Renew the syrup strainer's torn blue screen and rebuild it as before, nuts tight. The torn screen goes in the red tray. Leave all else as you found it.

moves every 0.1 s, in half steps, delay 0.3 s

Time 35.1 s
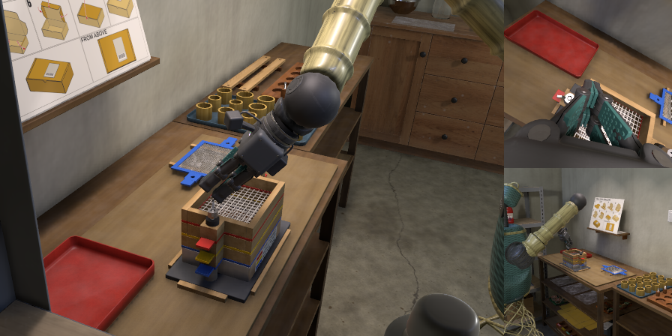C529 R491622447436577507511500599000e578520536

R500496500
hold
hold
R497504491500494476540e486518503
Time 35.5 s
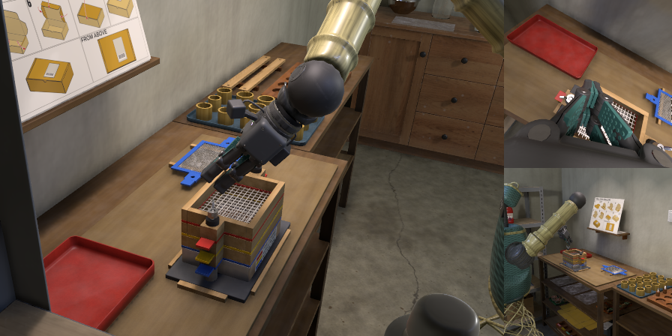C529 R491617447436577507512500599000e580518536

R494510481501490450540e466546511
R491516477499486431540e445576506
R492518473498482426540e431594491
R495522475497484437540e438586481
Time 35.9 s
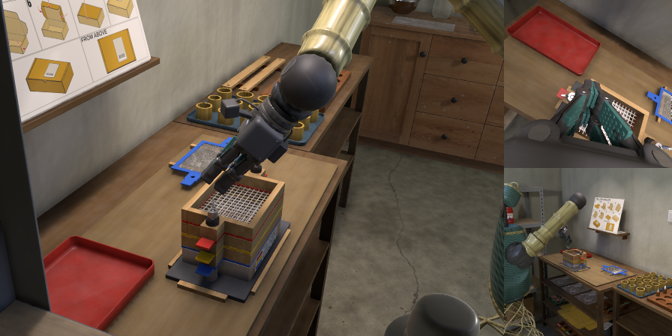C529 R491617445446584506509499600000e579519536

R500528483498490457540e453566480
R502536489500494476540
R499540497499498487525
R499540497500498493500
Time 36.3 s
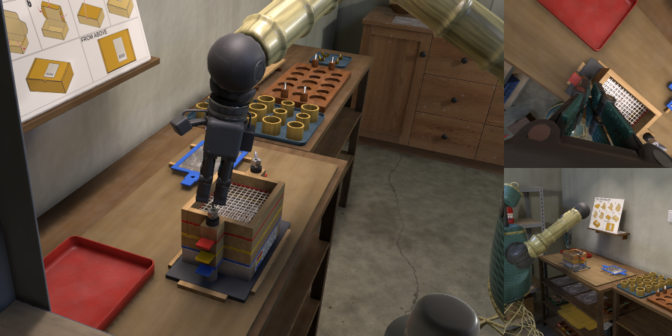C529 R490622440490600501497499600017e566536535

R498532499
R500518500e496512502
hold
R502500501
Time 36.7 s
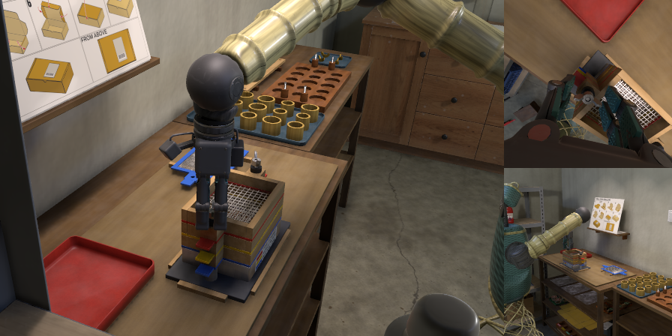C529 R490630440500600500494500600054e561544532

hold
hold
hold
R500500500500500500460
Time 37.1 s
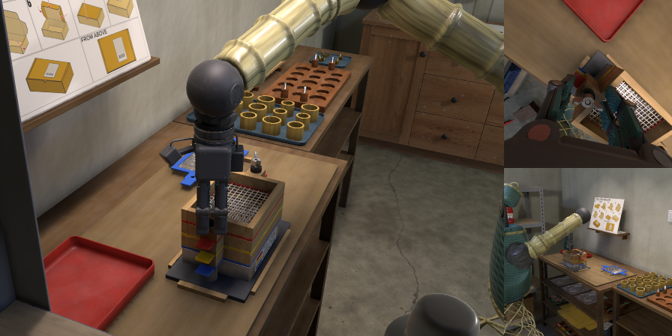C529 R490632440500600500494500600054e560546533

R500500500500500500460
R500500500500500500460
R500500500500500500466
hold
hold
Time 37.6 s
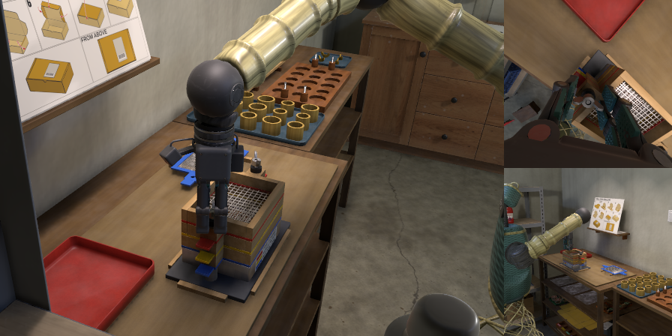C529 R490632440500600500494500600034e560546532

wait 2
R500480500
R500462500
R500458500e508484503
R501470498e505492503
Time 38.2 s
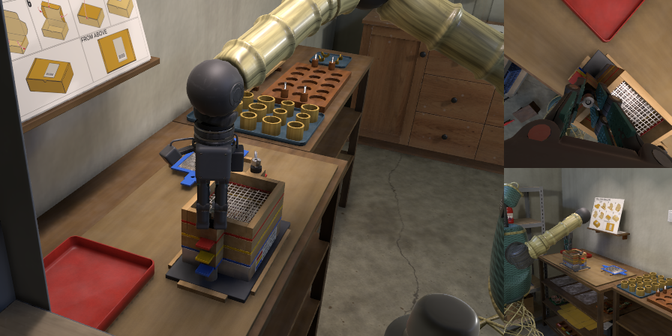C529 R490632440500600500494500600021e560546532

R500486500
hold
hold
hold
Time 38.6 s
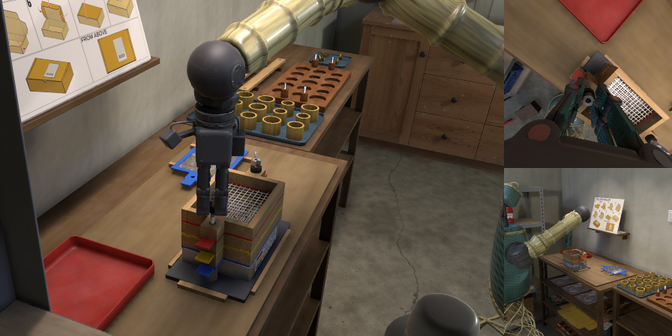C529 R490624440500600500494500600021e562543533

R482500526500478500500
R463500554500452500500e498530535
R448498579498436499500e496544548
R441498588500426500500e497544547
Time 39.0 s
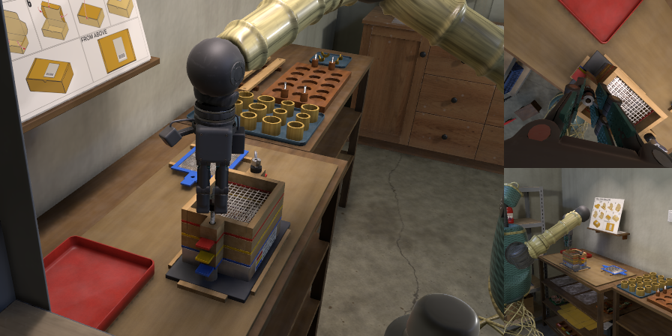C529 R489624440500600500492500600021e562542533

R440500587500422500500e498546542
R440504587500420500500e493560542
R444518581502428501500e493558534
R451538571502440501500e493552524
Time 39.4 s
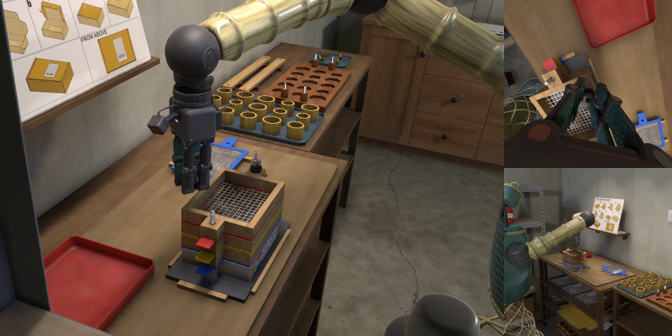C529 R478623458500600500444500583021e562551542

R463562550502454501500
R477586530501470503500
R490604515501484503500e490554510
R497610505500494500500e490562508
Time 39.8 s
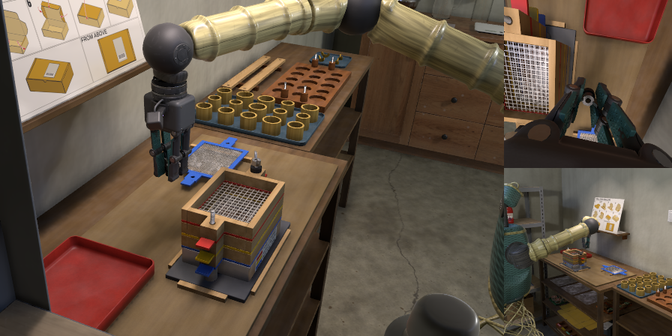C529 R466629475501600500411501545021e560563549

R500600500e491554503
R501578498e493538500
R502558497e496528499
R501540498e497522501
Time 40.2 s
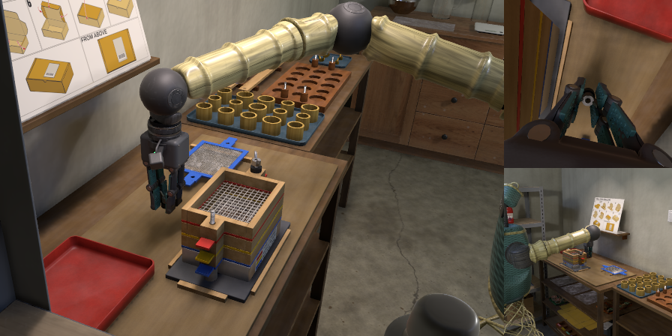C529 R464652478501600500407501536021e558575551

R500524500e501514503
R500510500e500502500
Re502498501
R501498498
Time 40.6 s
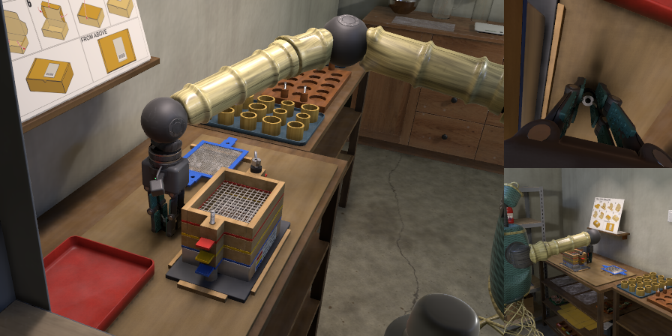C529 R464664478500600500407500536021e557582551

hold
hold
hold
hold
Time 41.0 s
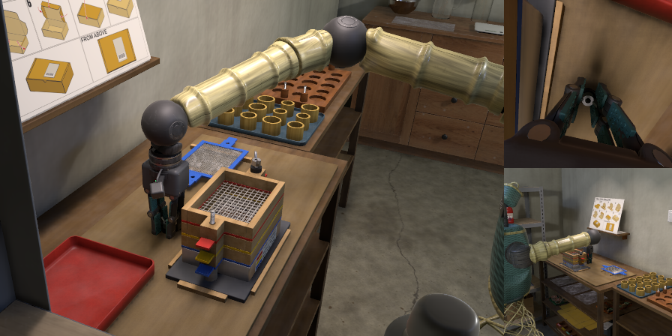C529 R464665478500600500407500536021e556583551

R500498500
hold
hold
hold
R501500498500500500533
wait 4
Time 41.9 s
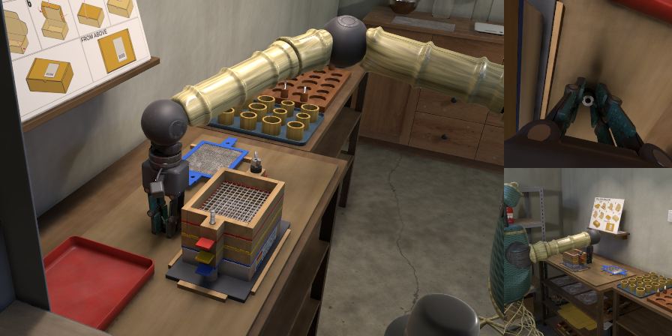C529 R464664478500600500407500536023e556583551

hold
R500482500
R500452500
R500420500e509462504
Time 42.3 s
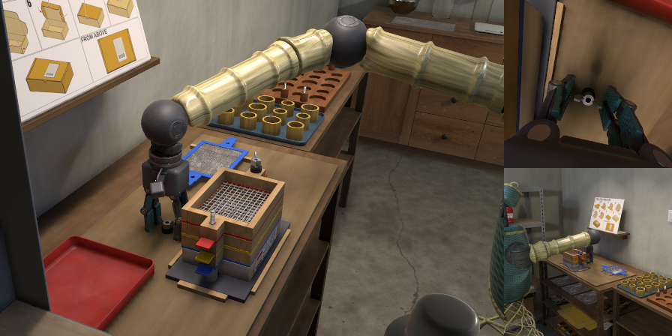C529 R464664478500600500407500536054e556583551

R500394500e511454502
R503382502500502500500e513442502
R511382502500506500500e518434502
R525400505500518500500e523442513
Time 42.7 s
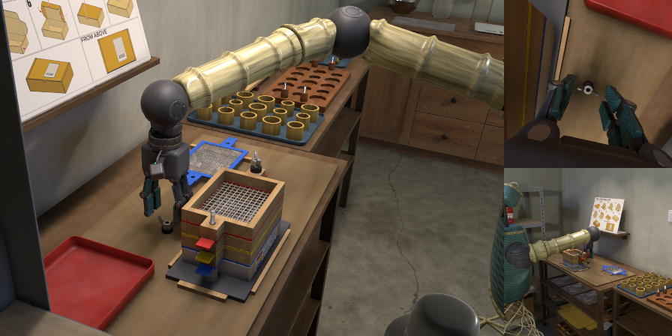C529 R464652478500600500407500536054e557578551

R545420512500534500500e531446529
R571442520500550500500e545446548
R594460526500566500500e556448563
R610474530499578497500e566450570
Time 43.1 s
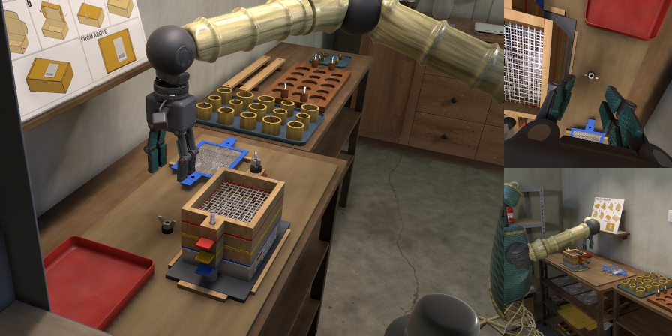C529 R468628479499600500411499545054e562564553

R618482533499584497500e573448570
R607490528499576497500e568456559
R591498524499564497500e557466544
R562512516499546497500e539482532
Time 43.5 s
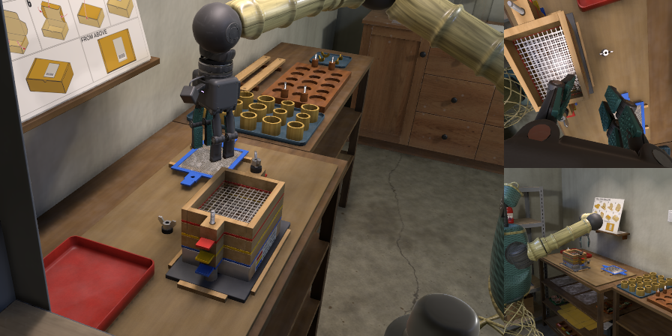C529 R490619485499600500445499584054e574552566

R538526509499528497500e518498520
R519538504501514498500e503508509
R509546501e494518505
R503546499
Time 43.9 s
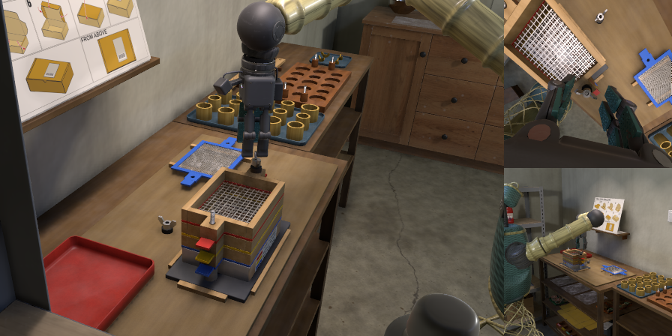C529 R507620489499600500485500599054e587544576

R500538500
R500524500
R500510500
hold
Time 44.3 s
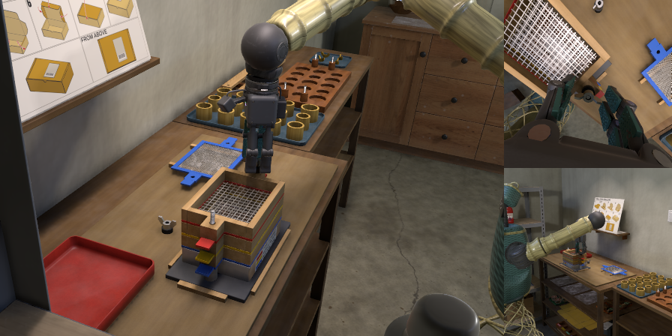C529 R509630489500600500489500599054e586547578

hold
R501500498500500500460
R501498498500500500460
R500498500500500500460
R500500500500500500464
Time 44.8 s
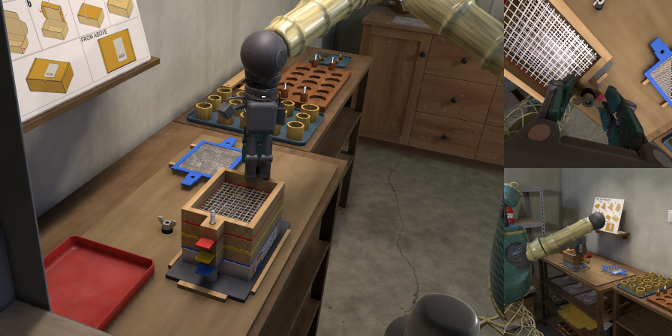C529 R509632489500600500489500599054e586548578

hold
hold
hold
hold
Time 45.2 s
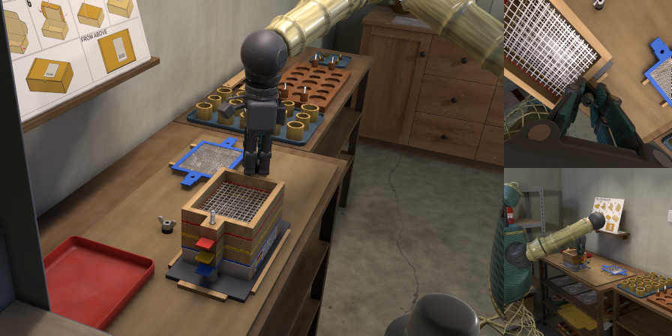C529 R509632489500600500489500599020e586548578

R498480499
R498460499e509486501
R500458500e511488502
R500470500
R500484500
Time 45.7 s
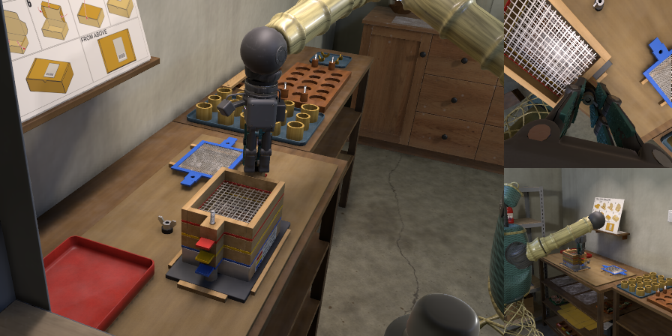C529 R509629489500600500489500599019e586547578

hold
hold
hold
hold
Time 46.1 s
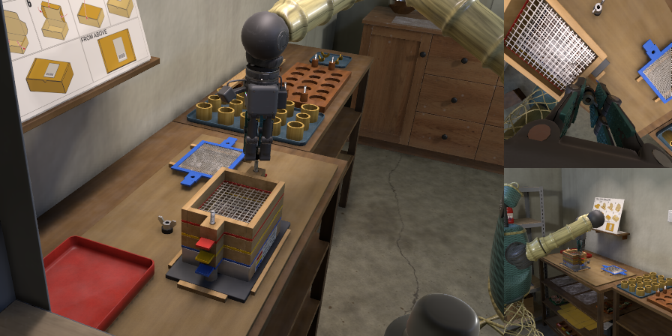C529 R509623489500600500489500599019e588545578

R465500505500472500500
R429500512500440500500e466538489
R409502515500426500500e458548483
R403502518500420500500e457544475
R405506517499420502500e454546471
R408522514501422503500e456548469
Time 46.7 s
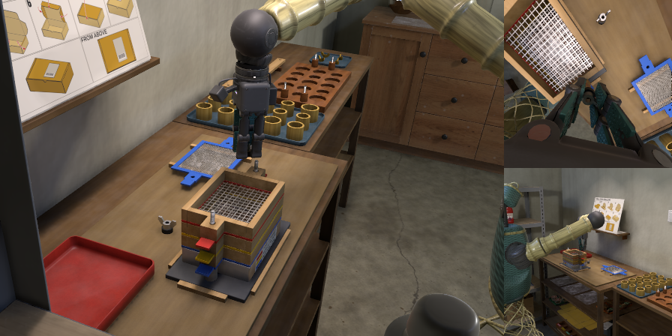C529 R501623491500600500467500595019e584549576

R418548514501430503500e457552470
R440576510501450503500e466554479
R464598507501470503500e475558490
R486614503501486503500e481562499
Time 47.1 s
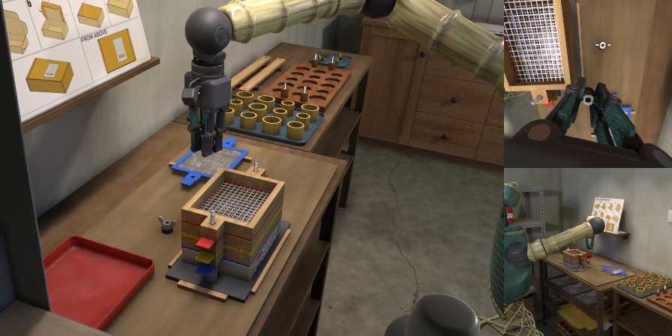C529 R480625495501600500419501559019e574559570

R496616499e486558503
R501598498e488546499
R501572498500500500500e493536500
R501548498e496524499
